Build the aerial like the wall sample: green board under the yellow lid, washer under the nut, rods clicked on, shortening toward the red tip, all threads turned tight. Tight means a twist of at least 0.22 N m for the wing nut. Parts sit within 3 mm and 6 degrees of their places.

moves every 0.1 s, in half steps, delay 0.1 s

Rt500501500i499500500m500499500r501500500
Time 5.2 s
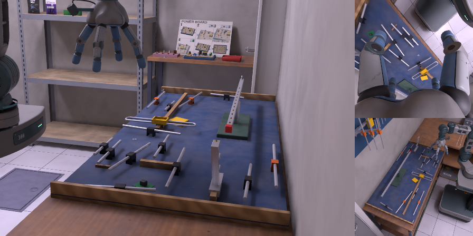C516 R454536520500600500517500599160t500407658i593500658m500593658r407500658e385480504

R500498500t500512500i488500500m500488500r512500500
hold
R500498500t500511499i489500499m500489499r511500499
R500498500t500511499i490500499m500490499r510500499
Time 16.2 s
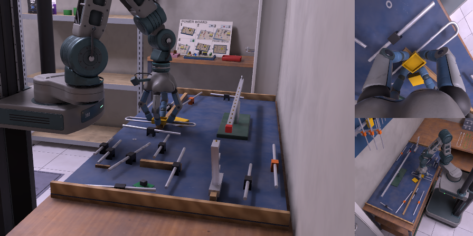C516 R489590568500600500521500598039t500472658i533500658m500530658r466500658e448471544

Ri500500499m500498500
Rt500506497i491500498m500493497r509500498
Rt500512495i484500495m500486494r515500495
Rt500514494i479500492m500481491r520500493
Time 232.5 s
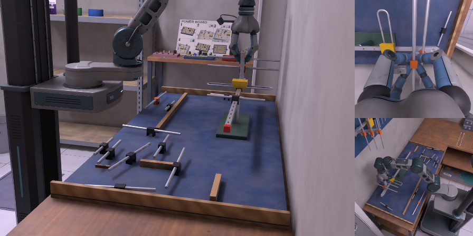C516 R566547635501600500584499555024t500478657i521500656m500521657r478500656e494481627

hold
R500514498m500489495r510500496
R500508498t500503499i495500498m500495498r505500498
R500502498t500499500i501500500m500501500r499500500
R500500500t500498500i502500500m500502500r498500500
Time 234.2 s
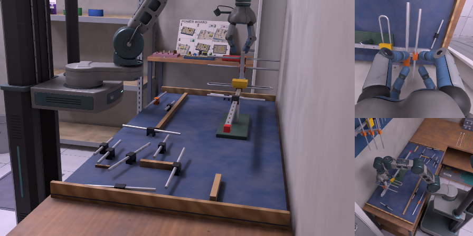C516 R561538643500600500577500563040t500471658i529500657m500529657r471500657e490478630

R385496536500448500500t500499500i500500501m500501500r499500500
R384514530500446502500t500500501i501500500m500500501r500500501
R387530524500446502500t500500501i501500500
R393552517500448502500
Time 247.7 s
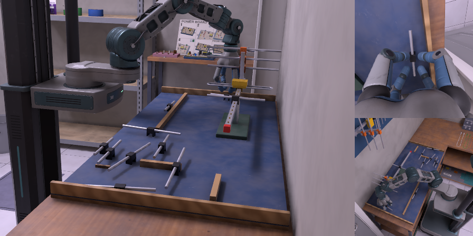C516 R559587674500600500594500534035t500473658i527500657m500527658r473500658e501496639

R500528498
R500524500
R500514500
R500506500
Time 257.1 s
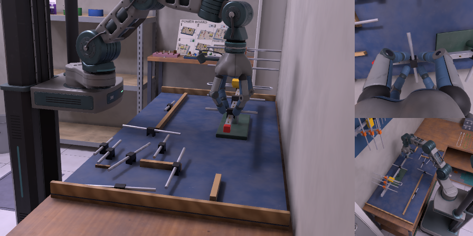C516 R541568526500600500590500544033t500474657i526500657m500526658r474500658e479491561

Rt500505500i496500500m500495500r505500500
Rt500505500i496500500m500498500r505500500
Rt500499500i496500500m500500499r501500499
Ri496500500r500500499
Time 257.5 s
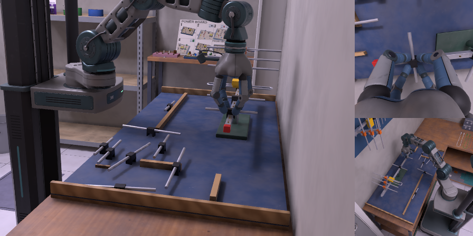C516 R541568526500600500590500544028t500478658i521500657m500524658r478500658e479491561

Rt500503499i498500499m500495498r504500498
Rt500507498i494500497m500490497r510500497
Rt500509497i491500495m500487495r513500495
hold
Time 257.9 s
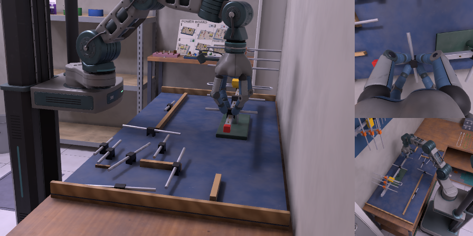C516 R541568526500600500590500544025t500479657i520500657m500523658r479500658e479491561

Ri491500496m500487495r512500495
Rt500508496i490500495m500486494r513500494
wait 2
R498502500t500508497
R498506500
R500510500
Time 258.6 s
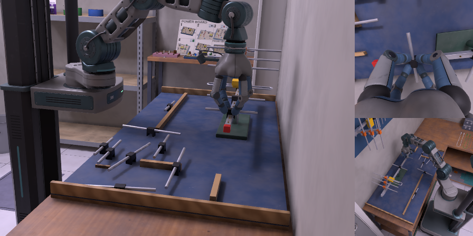C516 R541568526500600500590499544025t500479657i519500656m500523658r479500657e479491561

R500514500
R500518500
R500522500
R500526500
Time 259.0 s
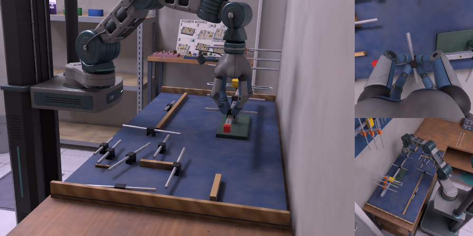C516 R541568526501600500590499543024t500479657i519500656m500523657r480500657e479491561

R500528500
hold
R502502498
R500502498
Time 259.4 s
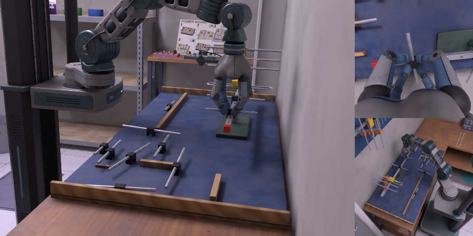C516 R541569526501600500590499543024t500479657i519500656m500523657r480500657e479491561

hold
R500504500
hold
hold
R498502500500498502500t500505498i494500498m500492497r508500497
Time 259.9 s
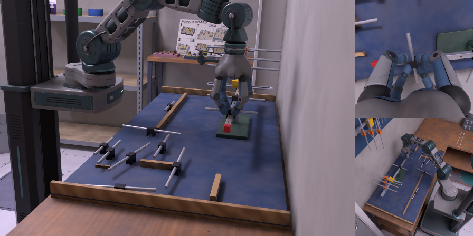C516 R541569526500600500590499543025t500479657i519500656m500523658r480500657e479491561

R498500500500496502500t500501500i499500500m500499500r501500500
R500494498t500498500i502500500m500502500r498500500
R500486498t500496500i504500500m500503500r496500500
R502474500t500495499i504500499m500504499r496500499
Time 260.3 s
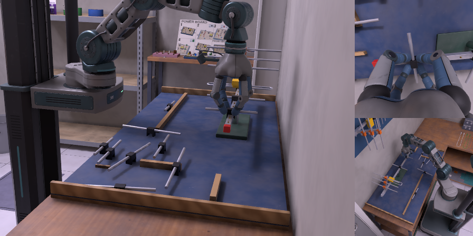C516 R541567525500600500589500545030t500477657i522500657m500526658r477500657e479491561

R502470500
R500480500t500498500i502500500m500501500r497500500
R500494500i502500501
Ri502500501
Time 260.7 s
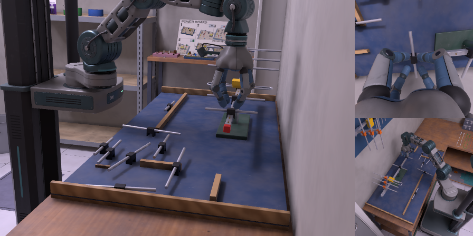C516 R541563525500600500589500545036t500473657i525500657m500528658r473500657e479490561

Rt500504500i498500501m500494499r504500500
Ri497500501m500494500
Rt500504500i496500500m500495500r504500500
Rt500504500i495500500m500495500r504500500
Rt500504500i495500500m500495500r504500500
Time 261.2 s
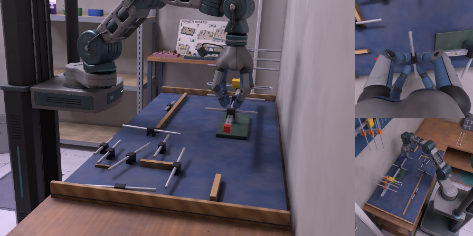C516 R541563525500600500589500545026t500478657i522500657m500522658r477500657e479491561

Rt500504500i495500500m500495500r504500500
Rt500504500i495500500m500495500r504500500
Rt500504500i495500500m500495500r504500500
Rt500504500i495500500m500495500r504500500
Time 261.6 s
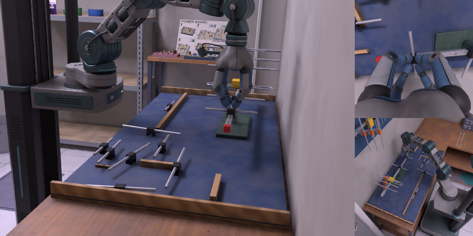C516 R541563525500600500589500545016t500482657i517500657m500517658r482500657e479491561

Rt500504500i495500500m500495500r504500500
Rt500505500i495500500m500495500r504500500
Rt500505500i495500500m500494500r504500500
Rt500505500i494500499m500494499r505500500
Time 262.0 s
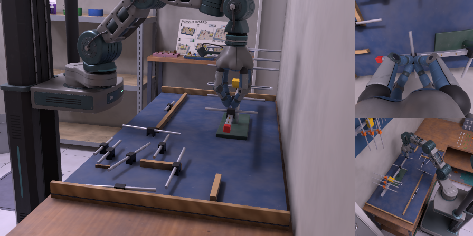C516 R541563525500600500589500545006t500487657i512500658m500512658r486500657e479491561

Rt500506500i494500499m500494499r505500500
Rt500506499r506500499
Rt500504498r504500498
Rt500507496i490500495m500490495r508500496
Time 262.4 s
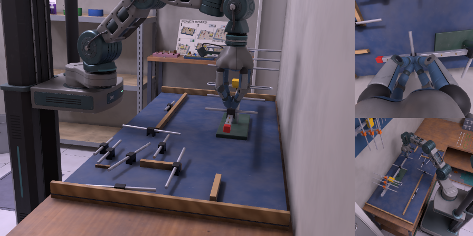C516 R541563525500600500589500545001t500490659i511500660m500510660r488500659e479491561

hold
Rt500507497i490500495m500490495r508500496
hold
R500504500t500506497m500491495
R500510500i491500495
R500512500
R500512500
R498518500t500507496i489500494m500489494r510500495
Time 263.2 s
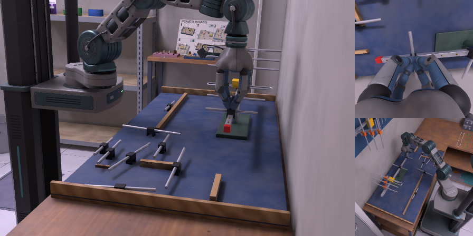C516 R541564526500600500589500545001t500490659i511500659m500510659r488500658e479491561

R498522500t500510495i484500492m500485492r514500493
R498522498t500511494i483500491m500483491r516500492
R500522498r515500492
Rt500511494i483500491
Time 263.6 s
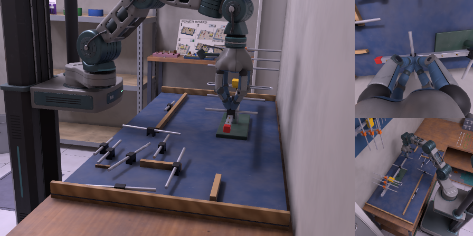C516 R541564526500600500589500545000t500491658i510500659m500510659r489500658e479491561

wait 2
R500510498
R498496498
R497484495500502502500t500505496i490500494m500491494r508500494
R493474493500506500500t500494498i503500497m500504497r496500497
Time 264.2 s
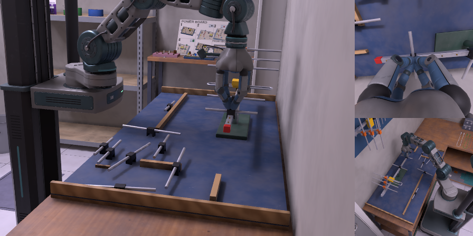C516 R541564525500600500589500545000t500491658i510500659m500509659r489500658e479491561

R484478480500518500500t500487499i512500498m500513498r488500499
R471490462500532500500t500487500i513500499m500513499r488500500
R455502442500546500500r491500501
R443510429500556500500
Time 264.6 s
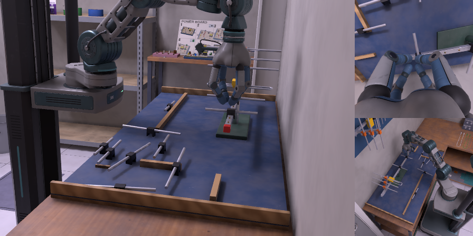C516 R538560521500600500594500533021t500479657i519500657m500519657r480500657e477490560

R438522424498560500500
R440532425498562500500
R442542425500562500500
R442550425500560500500
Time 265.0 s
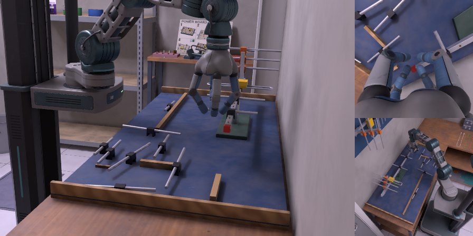C516 R524566503500600500599500484029t500476657i524500657m500524657r476500657e471491550

R444554425500558500500
R444550425500558500500
R444546422498560500500
R446544422498560500500
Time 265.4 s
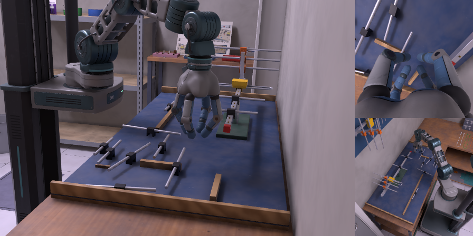C516 R513575489500600501586501448029t500476657i524500657m500524657r476500657e468496543

R453538431498554500500
R461532441500544500500
R473524460500530500500
R484518476498518500500
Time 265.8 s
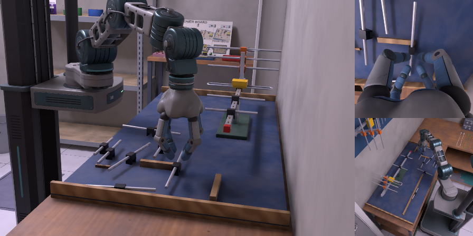C516 R502584473500600501556501417029t500476657i524500657m500524657r476500657e465507533

R494510491498508500500
hold
hold
hold
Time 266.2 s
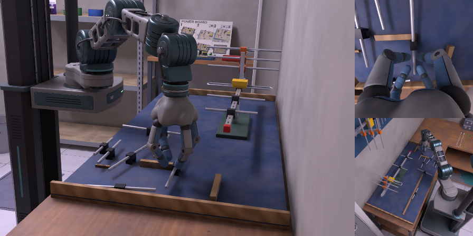C516 R500586471500600500551500414029t500476657i524500657m500524657r476500657e464508532

R500508500500496502500
R500520500500494502500
R502530500498494500500
R500532502
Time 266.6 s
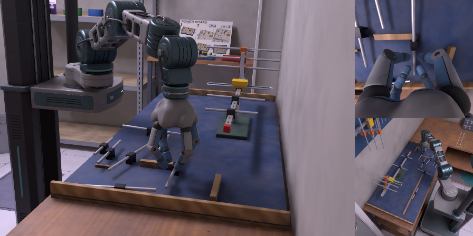C516 R500589471499600500554500416029t500476657i524500657m500524657r476500657e465509532

R500528502
R500520500
hold
R500502500
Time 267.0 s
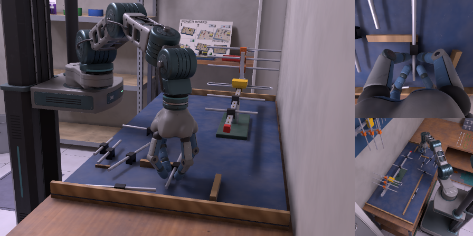C516 R500594471500600499554500416029t500476657i524500657m500524657r476500657e465510532

Rt500504500i496500500m500496500r505500500
hold
Rt500504500i496500500m500496500r505500500
Rt500505500i496500500m500496500r505500500
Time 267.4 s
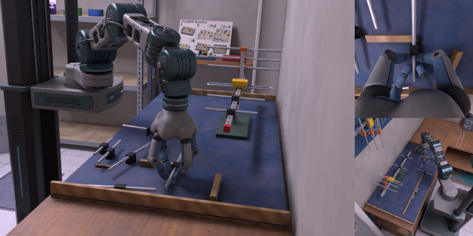C516 R500594471500600499554500416022t500479657i521500657m500521657r480500657e465510532

Ri496500500m500496500r505500500
Rt500505500i496500500m500496500r505500500
Rt500500501i498500500m500501500r500500499
Rt500502499i496500498m500495498r505500498
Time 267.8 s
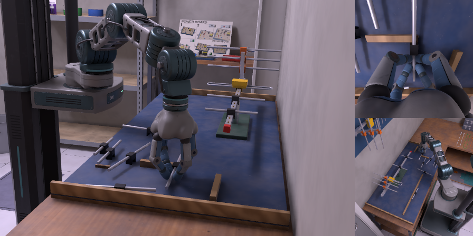C516 R500594471500600499554500416016t500484658i518500658m500518658r483500658e465510532

Rt500505496i491500495m500490495r510500495
Rt500508495i488500493m500487493r513500493
Ri489500494m500488494r512500494
Rt500506497i491500495
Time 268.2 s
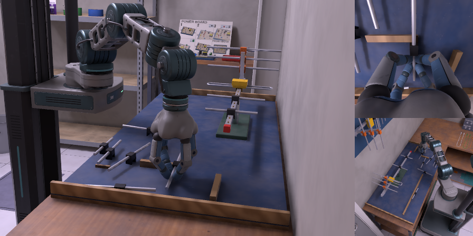C516 R500594471500600499554500416012t500485656i516500656m500516657r485500657e465510532

Ri491500496
hold
hold
hold
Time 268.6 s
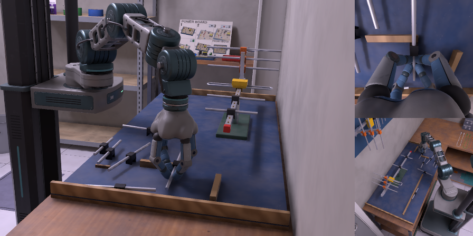C516 R500594471500600499554500416012t500485656i516500656m500516657r485500657e465510532

hold
Re517502507
Re526506513
Re524510513
Re522516515
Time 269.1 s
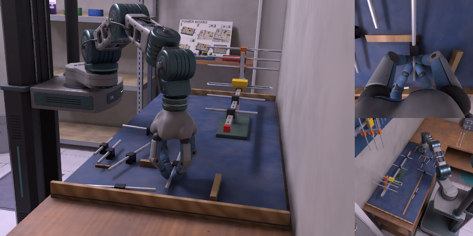C516 R500594471500600500555500416012t500485656i516500656m500516657r485500657e468510533

Re522524515
Re520530514
Re516530511
Re514536513
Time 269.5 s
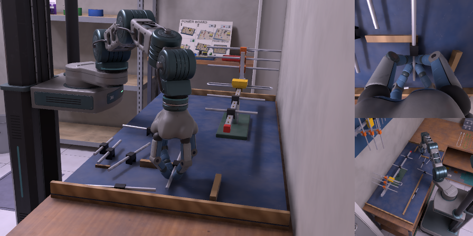C516 R500594471500600499555500416012t500485656i516500656m500516657r485500657e472516537

Re513540509
Re511544506
R500500500e509546504
R500498500e506530501
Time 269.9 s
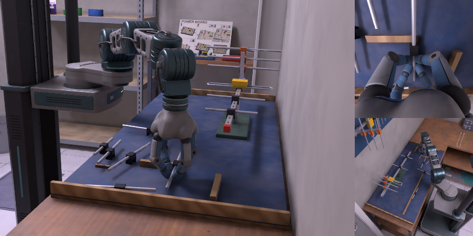C516 R500594471500600499554500416012t500485656i516500656m500516657r485500657e474525539

R502496498
R504496493
R507498485
R513500476
